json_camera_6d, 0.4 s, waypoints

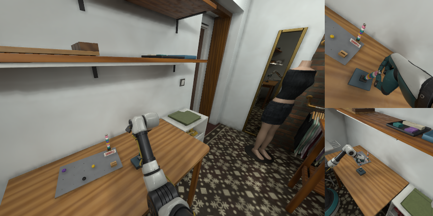R -135 205 686, -3 92 40, -57 -34 75, 2, tips 17 34 106, 18 58 107, 7 44 69, -10 40 61, -21 39 56. Base. Camera 628, 3 -92 -40
{"arm": {"position": [-0.135, 0.205, 0.686], "rotation": [-0.820, 0.202, -0.536, -0.571, -0.341, 0.746], "gripper": 0.002, "thumb": [0.017, 0.034, 0.106], "index": [0.018, 0.058, 0.107], "middle": [0.007, 0.044, 0.069], "ring": [-0.010, 0.040, 0.061], "little": [-0.021, 0.039, 0.056]}, "base": [0.000, 0.000, 0.000]}

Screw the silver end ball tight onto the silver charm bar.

{"arm": {"position": [-0.134, 0.206, 0.685], "rotation": [-1.000, -0.027, 0.001, 0.012, -0.393, 0.919], "gripper": 0.000, "thumb": [0.019, 0.043, 0.101], "index": [0.020, 0.048, 0.102], "middle": [0.007, 0.044, 0.064], "ring": [-0.010, 0.040, 0.058], "little": [-0.021, 0.040, 0.053]}, "base": [0.000, 0.000, -0.001]}
